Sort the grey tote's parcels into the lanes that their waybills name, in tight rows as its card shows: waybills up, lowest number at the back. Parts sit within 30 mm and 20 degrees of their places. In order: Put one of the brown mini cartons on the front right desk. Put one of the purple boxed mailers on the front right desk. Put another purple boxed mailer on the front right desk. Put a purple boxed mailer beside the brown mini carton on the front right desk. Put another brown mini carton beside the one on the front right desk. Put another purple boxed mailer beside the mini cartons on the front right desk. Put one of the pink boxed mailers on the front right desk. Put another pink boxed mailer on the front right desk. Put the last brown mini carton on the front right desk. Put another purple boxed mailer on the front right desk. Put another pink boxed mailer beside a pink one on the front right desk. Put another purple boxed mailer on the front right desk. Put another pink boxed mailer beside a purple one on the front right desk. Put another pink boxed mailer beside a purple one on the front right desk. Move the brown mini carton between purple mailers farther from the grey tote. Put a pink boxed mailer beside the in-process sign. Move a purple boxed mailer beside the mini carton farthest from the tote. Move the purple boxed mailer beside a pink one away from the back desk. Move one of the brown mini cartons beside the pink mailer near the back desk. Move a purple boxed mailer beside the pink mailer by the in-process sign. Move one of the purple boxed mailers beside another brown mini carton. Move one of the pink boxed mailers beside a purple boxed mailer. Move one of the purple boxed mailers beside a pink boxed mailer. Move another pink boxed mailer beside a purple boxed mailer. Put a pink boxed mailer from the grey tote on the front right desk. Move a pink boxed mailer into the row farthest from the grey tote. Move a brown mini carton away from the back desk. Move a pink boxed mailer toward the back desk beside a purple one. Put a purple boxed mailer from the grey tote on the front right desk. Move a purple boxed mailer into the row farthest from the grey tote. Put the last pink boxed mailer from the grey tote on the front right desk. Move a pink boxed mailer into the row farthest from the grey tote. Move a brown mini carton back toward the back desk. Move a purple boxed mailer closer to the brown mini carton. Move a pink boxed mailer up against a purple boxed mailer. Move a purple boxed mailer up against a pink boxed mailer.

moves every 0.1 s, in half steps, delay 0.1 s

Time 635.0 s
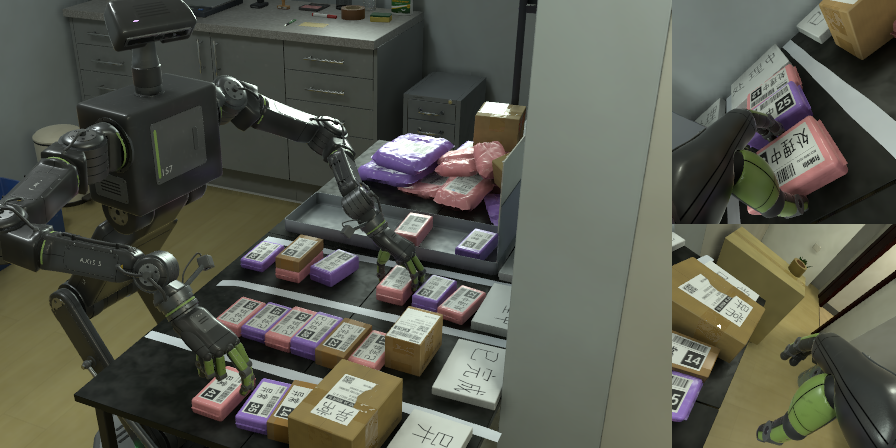C526 R449721542505600496584493446084t515498624i524596625m506596625r490540566l479539560e351663573 L534755688507600497411507545078t515500624i523407626m506407626r489458557l478459551e490693775

L536432536t500503500m500496500r501502507l501502506e509452529
L558454554499502502500r500501504l501500503
L575476566r500499504l500500503
L581488572500502500500t500499500r500500502l500500502
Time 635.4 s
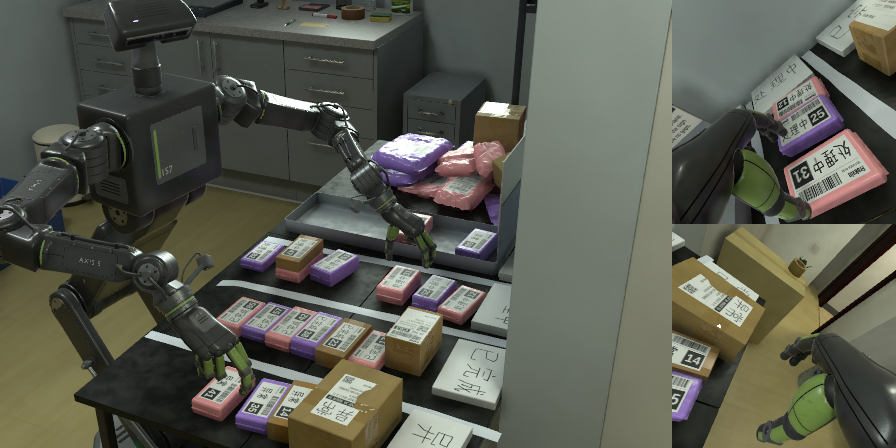C526 R449721542505600496584493446084t515498624i524596625m506596625r490540566l479539560e351663573 L544745696506600497411507546085t515503624i523404626m506403625r490459563l478460556e491684781

L581490572r500500502
L579490572
L579492572r500501501l501500501
L580498570498502499500r500501501
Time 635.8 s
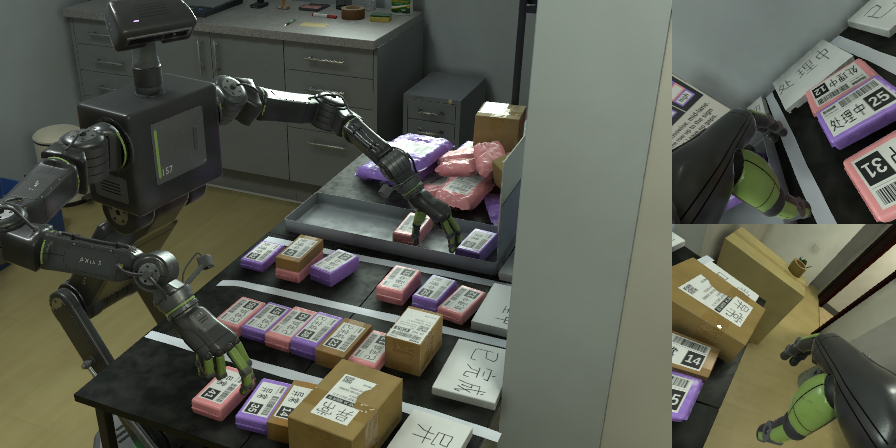C526 R449721542505600496584493446084t515498624i524596625m506596625r490540566l479539560e351663573 L563744714506600497412506546084t515502624i523404626m506403626r490459565l478461558e491681784

L580506570
L577514571501502498500r500500501
L574518568
L565516558
